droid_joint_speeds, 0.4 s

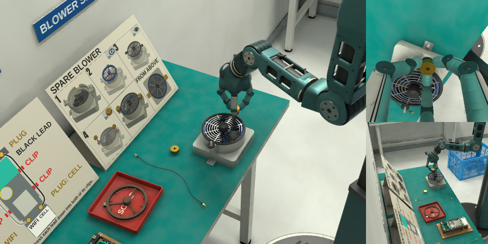R joints -5 -7 103 9 -57 165, 407 41 91, 0 0 -100, -96 -30 0, 20, tips 0 -17 152, 16 10 152, -16 9 152. Torso joints 837. Camera -400 712 1076, 61 -36 -70, -57 -82 -7

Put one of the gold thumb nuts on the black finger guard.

[0.00, 0.00, 0.00, 0.00, 0.00, 0.00, 0.82, 0.000, -0.039, 0.015, 0.048, 0.025, 0.022, -0.050, 0.024, 0.023, 0.000]
